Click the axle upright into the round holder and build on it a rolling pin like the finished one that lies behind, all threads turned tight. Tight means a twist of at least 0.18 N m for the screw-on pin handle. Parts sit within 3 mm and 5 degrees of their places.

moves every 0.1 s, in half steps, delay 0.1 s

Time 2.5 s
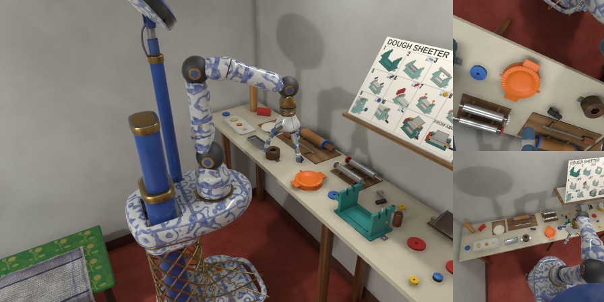C530 R548675544499600500463500593142t500418647i571541647m429541647e470591546

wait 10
Rt500506500i495497500m505497500
Rt500512500i490494500m510494500
Rt500511500i490494500m510494500
Rt500509499i491495499m509495499
Rt500506500i491495500m509495500
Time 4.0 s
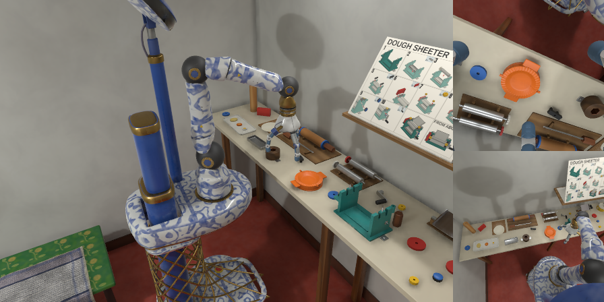C530 R548675544499600500463500593118t500432647i558533647m442533647e470591546

Rt500505500i490495500m510495500
Rt500506500i490494500m510494500
Rt500507500i490494500m510494500 B500503500
Rt500508500i490494500m510494500 B502512500
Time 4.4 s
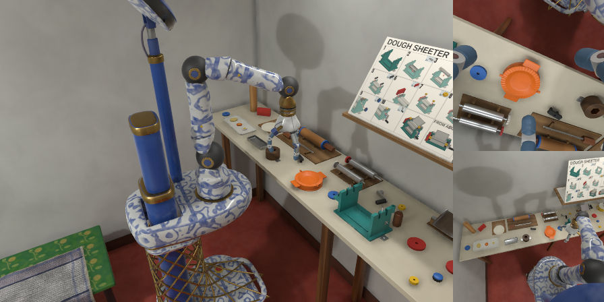C530 R548675545499600500463500593095t500440647i546527647m454527647e470591546

Rt500508500i490494500m510494500 B503525500
Rt500508500i490494500m510494500 B505536500
Rt500508500i490494500m510494500 B505543500
Rt500508500i489494500m511494500 B506544500
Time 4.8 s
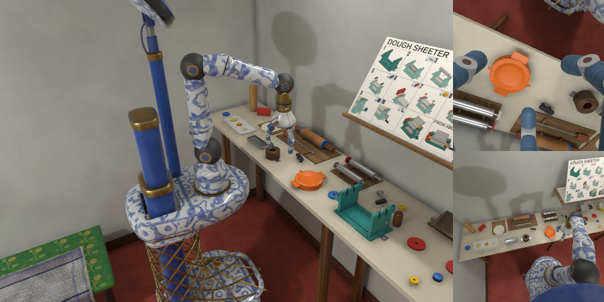C530 R544675561499600500463500593070t500450647i534520647m466520647e466591560

Rt500511500i489494500m511494500 B505541500
Rt500512500i489494500m511494500 B504534500
Rt500512500i489494500m511494500 B503523500
Rt500512500i495497500m505497500 B502511500
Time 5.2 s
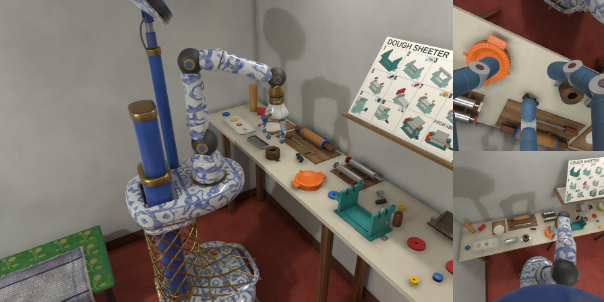C530 R540675574500600500463500593041t500464647i522513647m478513647e462591574

Rt500513500i495497500m505497500
Rt500513500i497498500m503498500
Rt500503499i494497498m506497498
Rt500510495i484491492m516491492
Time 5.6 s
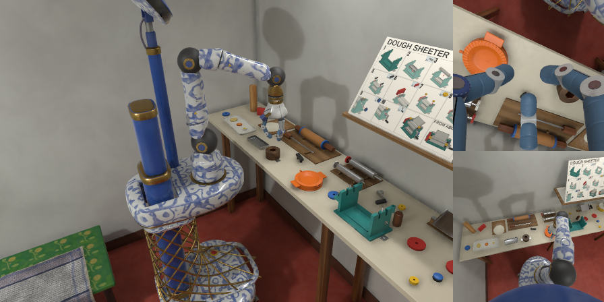C530 R541675574499600500463500593025t500476646i516510646m484510646e462591575

Rt500502499i499499499m501499499
Rt500509498i493496497m507496497
Rt500512496i489493493m511493493
Rt500514494i484491490m516491490
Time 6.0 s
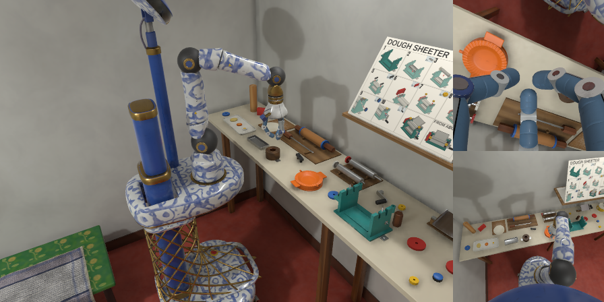C530 R541675574499600500463500593000t500489642i506503641m494503641e462591575

Rt500494504i510506505m490506505
R501500503t500490505
R510510520506508505500
R522522542514516509500i505503502m495503502
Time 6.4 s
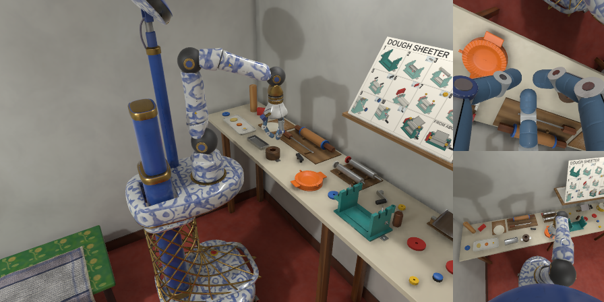C530 R542677577497600503467496594022t500480646i516510646m484510646e464591575

R532530558518522513500
R534534567520524514500
R536536573522526515500
R535538574524526516500
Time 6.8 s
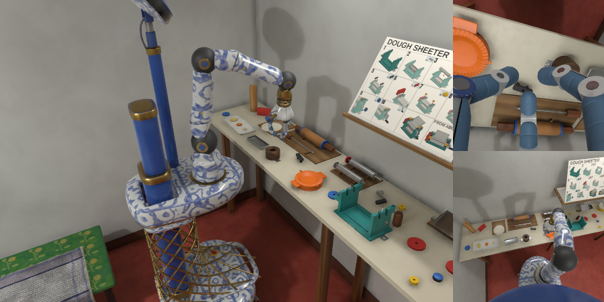C530 R549684592488597519486480597023t500480646i517510647m483510647e479592573

R535538574523528517500
R538538573522528519500
R538538573520526518500
R538538573519524520500
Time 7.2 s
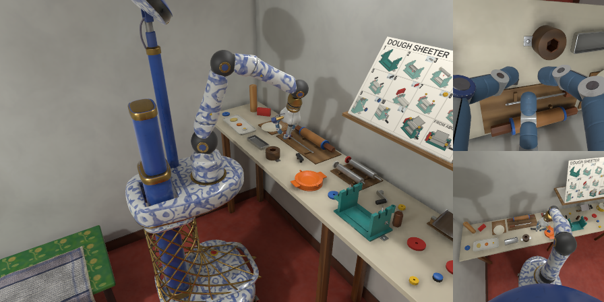C530 R557692609479591536510465593023t500480646i517510647m483510647e497597573

R535538574520524523500
R536538573520524523500
R536538573518524522500
R535538574517524524500
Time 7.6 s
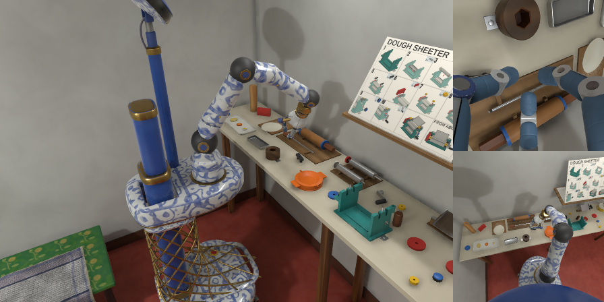C530 R565701626471581551533458585023t500480646i517510647m483510647e514606574

R537538575518524526500
R538538573518522526500
R536538573517520526500
R535538570516520527500
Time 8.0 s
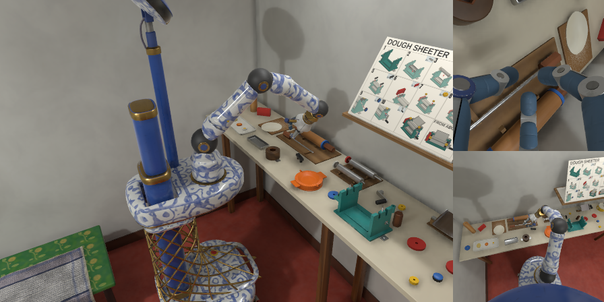C530 R571708641466569564551457574023t500480646i517510647m483510647e529619577

R530532558514518522500
R523524544512514517500
R512512526
hold
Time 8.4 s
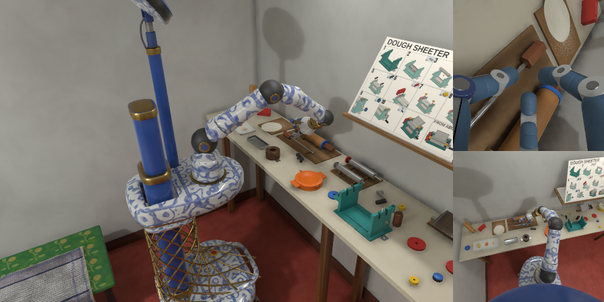C530 R576713651463559572564460566023t500480646i517510647m483510647e537630579

R500498500500502500500
hold
hold
R512518484
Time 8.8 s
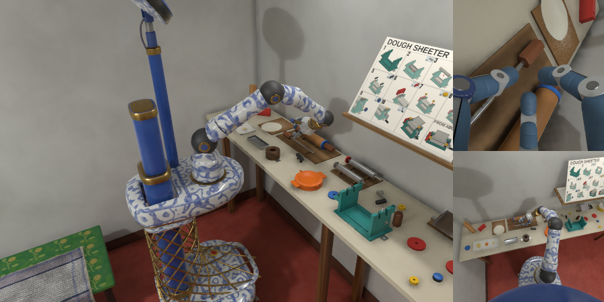C530 R577713651464559572564460565023t500480646i517510647m483510647e537630579

R524536469t500501500
R530544461500502500500
R529544463
R521538475
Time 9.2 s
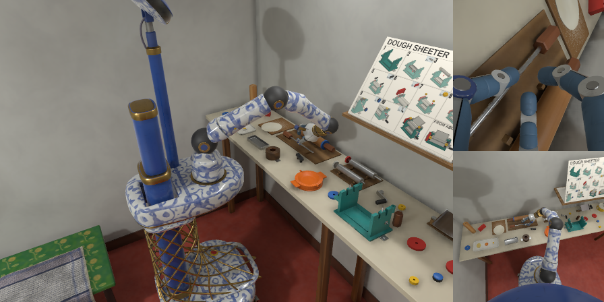C530 R582721643464559572565460565023t500481646i517510647m483510647e542637576

R511534485500502500500
R503530495
R501526498
R500516500
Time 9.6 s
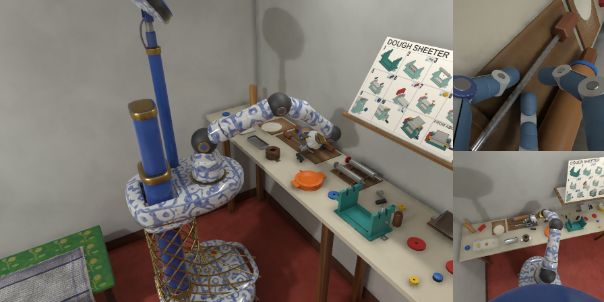C530 R584728642465559573565460564023t500481646i517510647m483510647e544642575

hold
hold
hold
R500500500t500505500i496498500m504498500
R500504500
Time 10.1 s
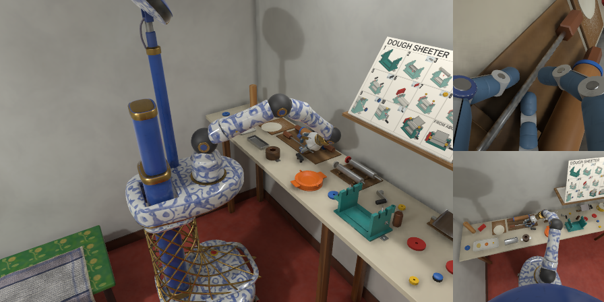C530 R584729642465559573565460564019t500483647i516509647m484509647e544642575

Rt500505500i496497500m504497500
R500504500t500505500i496497500m504497500
Rt500505500i496497500m504497500
Rt500505500i495498500m505497500
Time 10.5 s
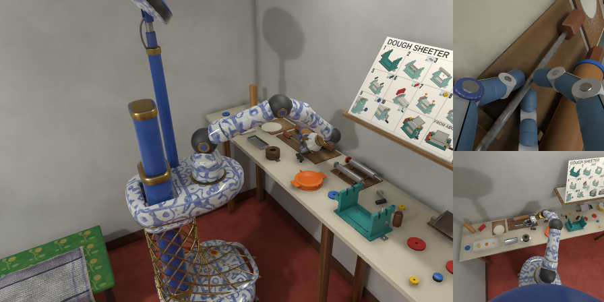C530 R584730642465559573565460564008t500489647i511506647m488507647e545643576

Rt500500499i495498500m501500500
Rt500499500i495497500
Rt500504498i497498498m505497497
Rt500506498i495497496m507496496
R500500500i496498497m507496497
R500494500i496498497m506496497
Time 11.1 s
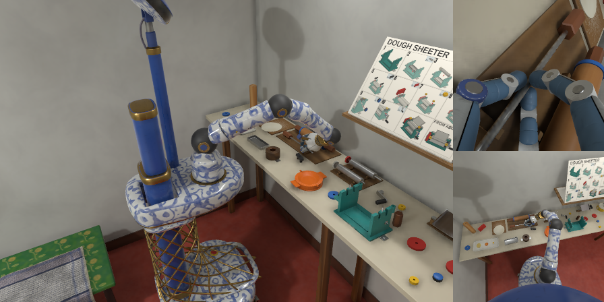C530 R584730642465559573565460564005t500490646i509505647m489507647e545643575

R499488502t500503499
R498476504
R497466507
R494454513t500504498i498500500
